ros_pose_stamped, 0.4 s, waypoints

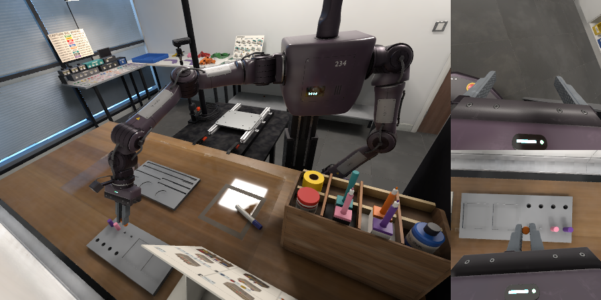R 534 -706 1017, 44 -15 -88, -29 -96 2, 13. L 17 271 615, -20 66 -72, 71 60 36, 110. Base. Camera 906 -270 1576, -79 -13 -60, -9 99 -10
right_pose: {position: {x: 0.5344, y: -0.7062, z: 1.0165}, orientation: {x: 0.961, y: -0.139, z: 0.236, w: 0.046}}
right_gripper: {position: 0.0131}
left_pose: {position: {x: 0.0173, y: 0.2706, z: 0.6146}, orientation: {x: -0.333, y: -0.866, z: -0.295, w: 0.230}}
left_gripper: {position: 0.1100}
base: {forward: 0.0000, left: 0.0000, turn_left: 0.000}

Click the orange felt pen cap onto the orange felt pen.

right_pose: {position: {x: 0.5702, y: -0.5724, z: 1.0692}, orientation: {x: 0.978, y: -0.010, z: 0.206, w: 0.017}}
right_gripper: {position: 0.0001}
left_pose: {position: {x: 0.0178, y: 0.2707, z: 0.6146}, orientation: {x: -0.333, y: -0.866, z: -0.295, w: 0.230}}
base: {forward: 0.0001, left: -0.0001, turn_left: 0.000}
